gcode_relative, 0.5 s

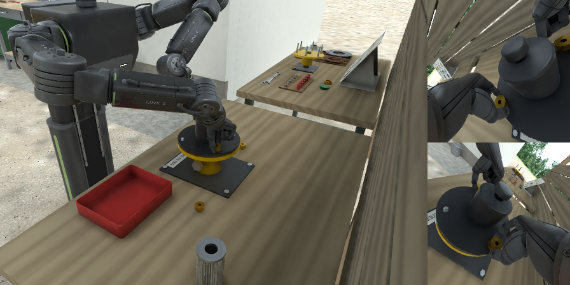R 568 -55 135, 0 -2 -100, 2 100 -2, 9, tips 12 25 104, 19 56 106, 6 37 53, -8 34 48, -18 34 44. L 451 60 135, -1 0 -100, -75 -66 1, 11, tips 14 -23 104, 13 -56 106, 5 -37 54, -8 -34 49, -18 -34 44. Base. Camera 906 -682 572, -42 75 -51, 86 51 4

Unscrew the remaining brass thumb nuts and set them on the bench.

T1 G91 G1 X-0.3 Y-0.5 Z0.0 A0.0 B-0.4 C-31.5 S12.0
T1 M100 (thumb) -6.4 -24.7 9.2
T1 M100 (index) 5.2 28.3 12.1
T1 M100 (middle) 0.0 -0.8 1.7
T1 M100 (ring) 0.0 -1.1 1.2
T1 M100 (little) -0.3 -1.1 -0.3
T2 G91 G1 X-0.6 Y-0.5 Z0.0 A0.1 B0.0 C-31.6 S14.3
T2 M100 (thumb) -1.0 13.5 3.1
T2 M100 (index) -1.5 -17.0 4.3
T2 M100 (middle) 0.0 0.7 1.6
T2 M100 (ring) 0.0 0.8 1.8
T2 M100 (little) -0.3 -0.1 1.2
M100 (base) -0.2 0.2 0.0
